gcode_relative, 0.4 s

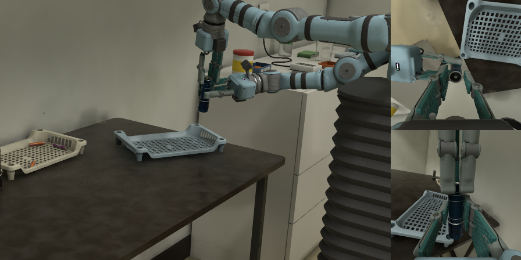R 617 90 877, 52 85 -9, 84 -48 26, 26. L 609 106 928, 18 -20 -96, 41 90 -12, 32. Camera -329 1736 1314, 49 -82 -28, -85 -52 6

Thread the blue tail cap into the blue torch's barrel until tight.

T1 G91 G1 X0.0 Y0.0 Z0.0 A0.0 B0.0 C0.0 S12.6
T2 G91 G1 X-0.7 Y-0.2 Z0.4 A1.4 B-1.3 C-6.4 S12.9
